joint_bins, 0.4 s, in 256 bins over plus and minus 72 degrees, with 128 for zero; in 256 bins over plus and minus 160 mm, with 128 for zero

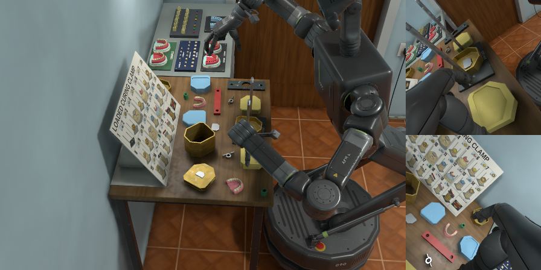R joints 123 60 -77 125 85 -95 65, 431 -217 251, 0 0 -100, 100 0 0, 96, tips 15 -10 123, 24 102 126, 6 104 126, -10 40 66, -21 39 60. L joints 76 47 -64 110 106 -77 -44, 409 112 48, -5 -1 -100, 21 98 -2, 94, tips 15 8 124, 24 -101 126, 6 -101 125, -10 -41 66, -21 -40 59. Torso joints 181. Base. Camera 698 1188 1219, -9 -71 -70, -99 15 -3

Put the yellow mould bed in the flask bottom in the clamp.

128 128 128 128 128 128 128 255 128 128 128 128 128 128 128 128 128 128 128 128 128 128 128 125 128 128 128 127 130 126 184 128 119 128 128 139 127 128 140 128 128 128 128 128 128 128 128 128 128 128
